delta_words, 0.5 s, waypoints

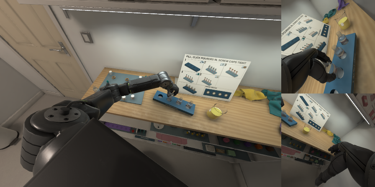R 540 299 -113, 0 100 0, 53 0 85, 81, tips 13 -10 103, 18 89 104, 3 90 105, -11 90 102, -24 88 86. L 220 534 408, -1 100 3, -94 0 -34, 29, tips 12 -16 104, 20 -57 105, 5 -58 106, -9 -35 47, -18 -35 43. Base. Head 32 52. Camera 1472, 0 78 62, 100 0 0

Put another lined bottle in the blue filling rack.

R right 0 tipaway 0 L down 16 tipaway 0 close 15t501485497i500506498m500508498r500500500l501501500 B500500500
